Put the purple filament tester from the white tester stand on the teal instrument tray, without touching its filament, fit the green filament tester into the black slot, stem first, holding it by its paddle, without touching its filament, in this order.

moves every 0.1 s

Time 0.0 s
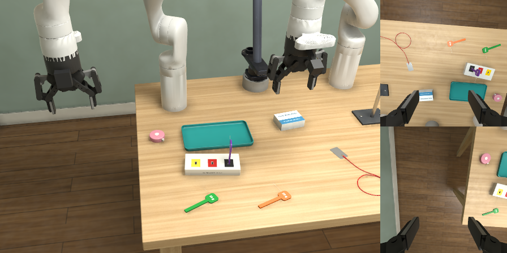C537 R428638448500600500598500521085e466534513 L565637467500600500402500478085e585556543

hold
R505502501499498499500 L506498501
R512506502497495497494 L516494503
R521510503495491494500 L525489504
R528512504494488492494 L530488506
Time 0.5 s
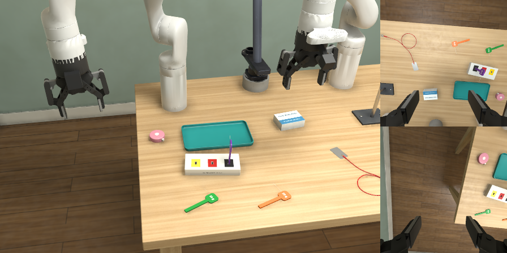C537 R435642449507600495595495532076e466533516 L573634469500600500402500479085e588552545

R533514505493487491500 L532488507
R533515506492487491494 L532488507
R533515506491486491500 L532488507
R534515505492486491494 L533487506
R534515506492486491500 L532487506
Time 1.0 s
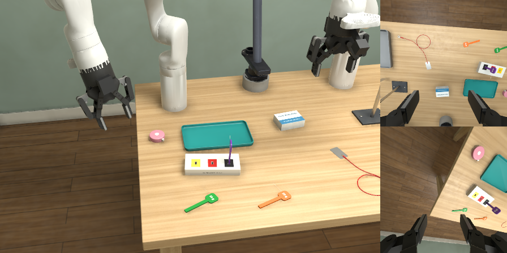C537 R454650452527595486581486557061e465532522 L591627472500600500402499478085e598544550

R534515506492486490494 L532488507
R533515506492486490500 L530489506
R533515506492486491494 L526490505
R533515506493486491500 L516493504
R534515506493486490495e479508492 L507497502
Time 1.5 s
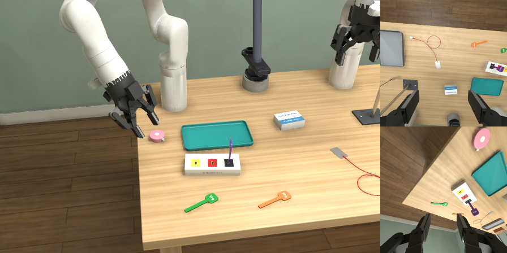C537 R473659456547586483559483579046e460533520 L604622475500600500402499478085e606539554

R534515506492487490500
R534515506492487490494
R533515507492486490500
R533515507492486491494
R533515506492486491500
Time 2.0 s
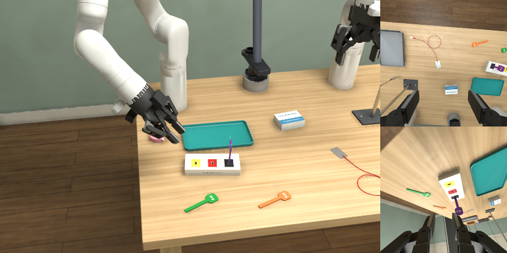C537 R492667459566574487532488594032e447540512 L604622476500600500402500478085e606539554

R534515507493486490500
R533515506493486491500e469527476
R534515507492486491500e470530475
R531516506493488491500
R530518505495490493500
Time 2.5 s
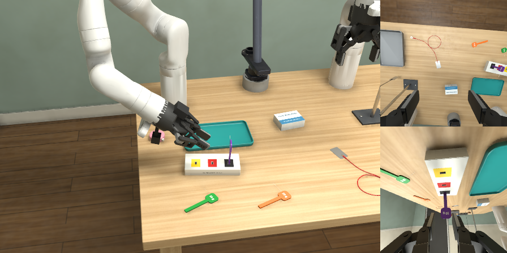C537 R510676463580560497506497600032e432556498 L604622476500600500402500478085e606539554

R525519502496493496500
R518518501
R509513500
R503505500
R500501500
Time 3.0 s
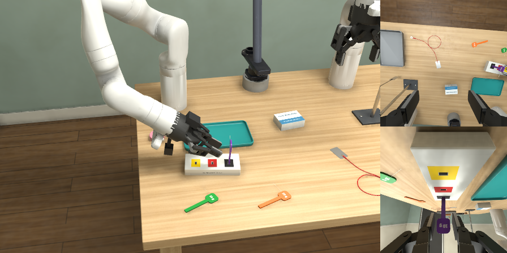C537 R517683464582558499501500600032e428566489 L604622476500600500402500478085e606539554

hold
hold
R506503499500500501500
R513507499500500503500
R515508501
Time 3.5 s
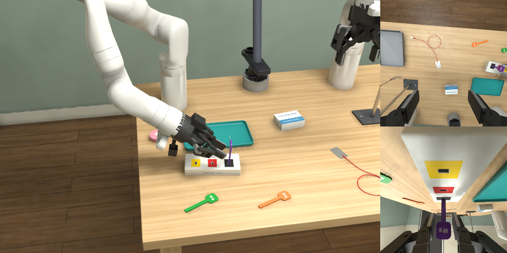C537 R521685464580560499501500600032e430566487 L604622476500600500402500478085e606539554

R511507500
hold
R502501500
hold
R500500500500500500468
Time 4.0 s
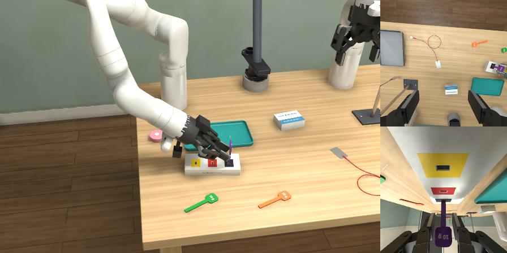C537 R523686464580560499501500600032e430568484 L604622476500600500402500478085e606539554

hold
hold
hold
hold
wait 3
R500489500
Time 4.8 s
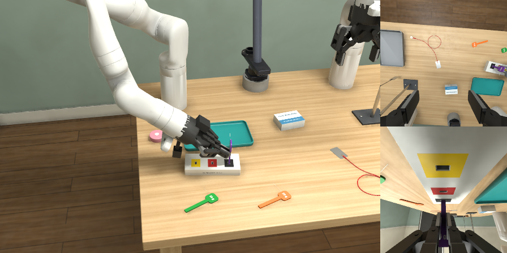C537 R523686464580560499501500600009e430568485 L604622476500600500402500478085e606539554

R501478501500500501500
R501476504499500506500
R501480508499499510500
R501489511500499514500
R501498514500499517500
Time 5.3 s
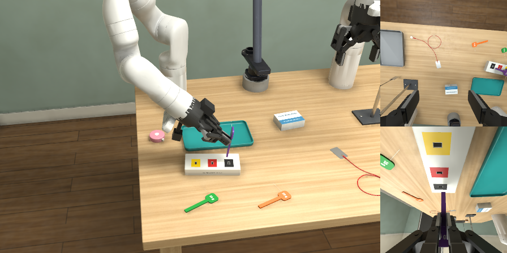C537 R523676467571570499501501600009e446549496 L604622476500600500402500478085e606539554

R501502516500498519500
R500502515499498519500
R500502514499499518500
R501502512500499516500
R501502510500499514500
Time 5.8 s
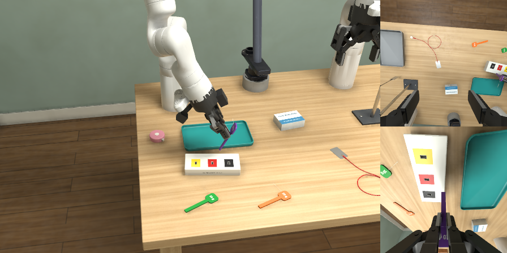C537 R524677475544590499498502600009e472536508 L604622476500600500402500478085e606539554

R500502510499499513500
R500502510499499513500
R500502510500499512500
R500502509500499512500
R501502508500499512500e534497514
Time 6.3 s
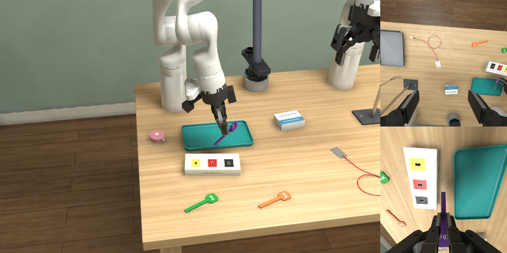C537 R524678480523597498495503600009e489532516 L604622476500600500402500478085e606539554

R501502508500499512500e536499514
R500503509499499512500e533500514
R500503510499499512500e532502513
R500503510500499513500e532503512
R500504510500499513500e532505510
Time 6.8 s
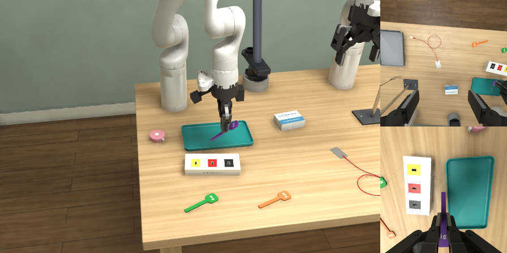C537 R524679485502600497493503600009e506532524 L604622476500600500402500478085e606539554

R500505511500498514500e533507509
R500504511499498515500
R500504512499499517500
R500506514500499519500
R500506515499498520500
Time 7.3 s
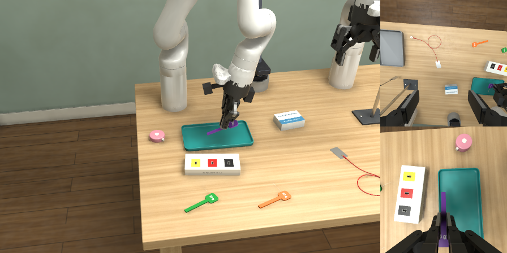C537 R524681492473596496490502600009e526537530 L604622476500600500402500478085e606539554

R500507515499498520500
R500511515499499519500
R499517514500499518500
R499523510501499512500
R500526504501500505500
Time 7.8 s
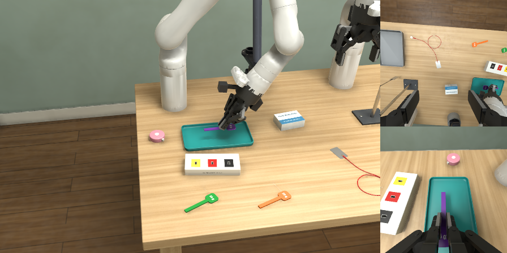C537 R524689499444582492487501599009e552553536 L604622475500600500402500478085e606539554

R500519501
hold
hold
R500500500
hold
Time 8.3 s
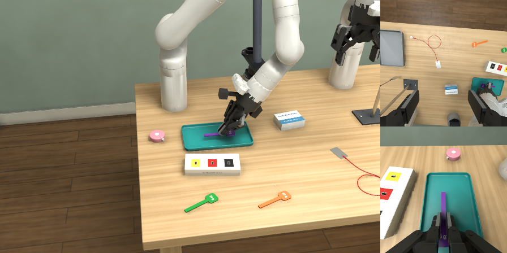C537 R524694499443582493488500599009e556557535 L604622476500600500402500478085e606539554

hold
R500504500
R500507500
R500508500
R500507500500500500512
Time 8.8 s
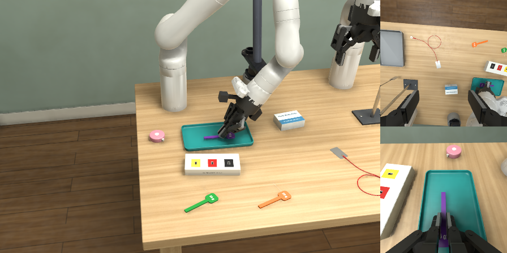C537 R524697499443582493488500599009e558559534 L604622476500600500402500478085e606539554

R500505500
hold
hold
hold
hold
R500487500
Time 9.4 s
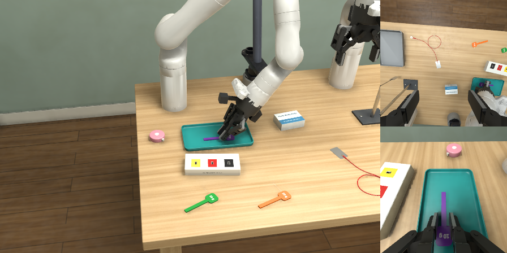C537 R524698499443582493488500599021e559560534 L604622476500600500402500478085e606539554

R499475497500499500500
R497473483500496500500
R493476469500494500506
R490482457500492500500e484490483
R489490451500490501512e490497479
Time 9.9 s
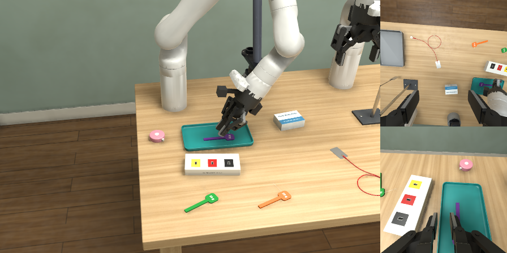C537 R522685486445582488479500598027e549551532 L604622476500600500402500478085e606539554

R488494449499490501500
R489497448499490500505
R489499448500490500500
R489502448500490500506
R489504449499490500500
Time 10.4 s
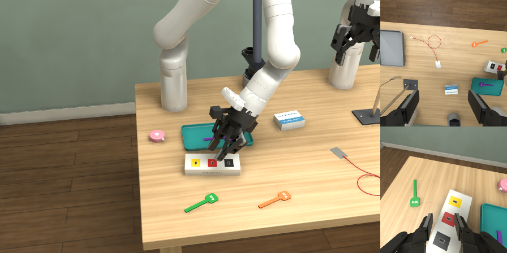C537 R516683457448582478461499592044e545553518 L604622476500600500402500478085e606539554

R489506450499490500500
R491510453499490500500
R491515460499491500500
R495520475
R498522490499498500500
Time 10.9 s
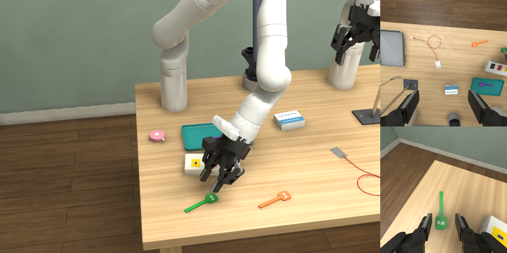C537 R511690435451582470448500585044e545560504 L604622476500600500402500478085e606539554

R501515498
hold
hold
hold
hold
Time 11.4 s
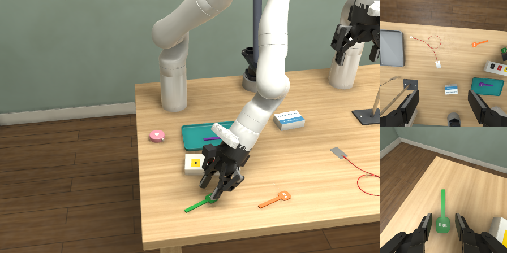C537 R511694434451582469447500585044e548563503 L604622476500600500402500478085e606539554

R501506500
R502511500
R502512501
R502509500
hold
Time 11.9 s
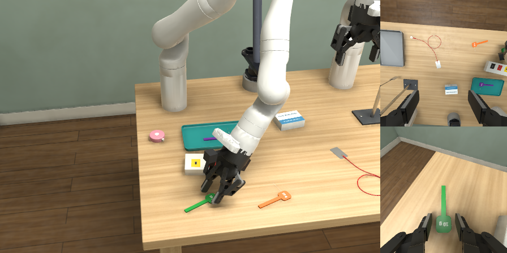C537 R512698434451582469447500585044e551567501 L604622476500600500402500478085e606539554

R499502500e496499497
Re495497497
R500500500500500500460
R501500500500499499460
R500500500500500500460
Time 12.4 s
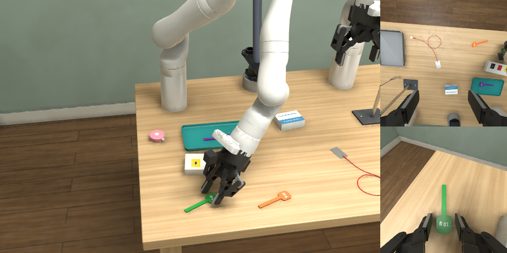C537 R512699434452582469446500584038e550566500 L604622476500600500402500478085e606539554

R499500500500500500462
hold
hold
hold
hold
R500488501501501497500
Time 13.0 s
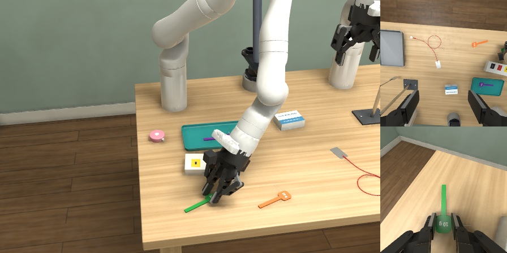C537 R512699434452582469446500584029e550566500 L604622476500600500402500478085e606539554

R501477502502503493500
R503473504504504487500
R503477509505504484500
R504480510505505483500
R505484511505505483500
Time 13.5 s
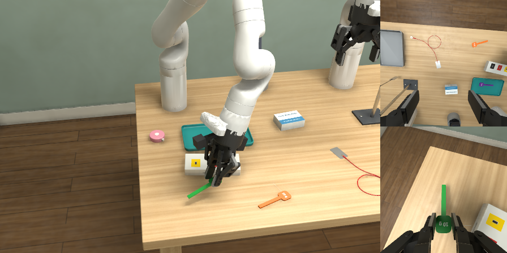C537 R513686438473594479454507589029e526549500 L604622476500600500402500478085e606539554

R505485512505505482500
R505486512505505481500
R504487512505505481500
R504488512505505482500
R505488512506505482500
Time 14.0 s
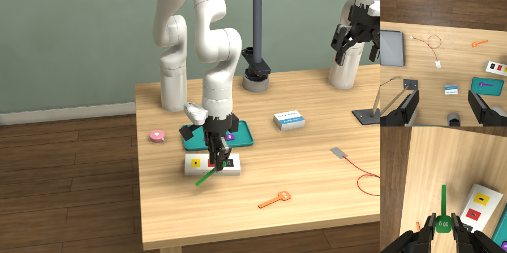C537 R516678445504599489466512593029e499539502 L604622476500600500402500478085e606539554

R505490513506505481500
R505491512505506481500
R505491512505506481500
R505492512505505481500
R504493512505505481500
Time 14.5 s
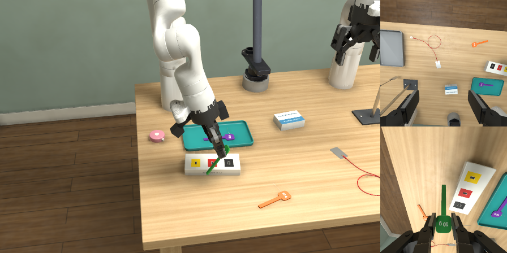C537 R518674452536593496480512597029e477538503 L604622476500600500402500478085e606539554

R505494512505505481500
R505495512505505481500
R505497512505505482500
R504497512505505482500
R504498512505505481500
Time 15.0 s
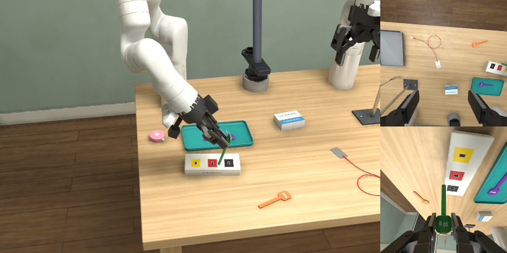C537 R521671458561579499492507599029e456543500 L604622476500600500402500478085e606539554

R504499512505505481500e449526490
R504501511504505483500e450530490
R504504510504504485500
R503509506503503489500
R501513504502502494500
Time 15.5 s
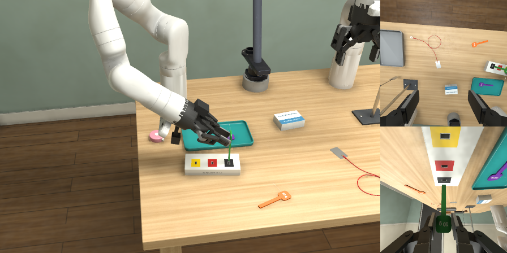C537 R523674463582558499501500600029e433558494 L604622476500600500402500478085e606539554

R500510502
hold
hold
hold
hold
R500501499
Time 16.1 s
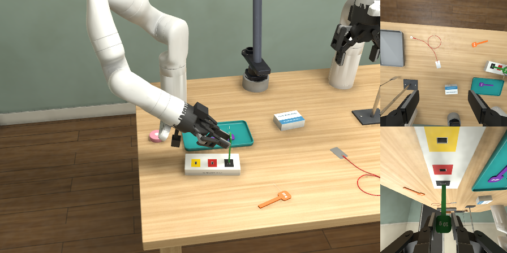C537 R523675464582557499501500600029e430561492 L604622476500600500402500478085e606539554

R500502499499499500500
R500504499
R500505499
R500505500
R500500500
